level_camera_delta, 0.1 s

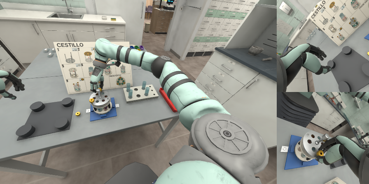R -172 379 372, 0 100 0, -38 0 -92, 16, tips 13 25 104, 20 53 105, 5 54 105. L -417 293 244, 0 100 0, 30 0 -95, 29, tips 12 -19 104, 20 -61 105, 5 -61 105. Base. Camera 495, 7 71 70, 100 -9 0

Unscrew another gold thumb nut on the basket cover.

R499500500500508500499t501500500i500500500 L500500500500500500501t500500500i500499500m500501500
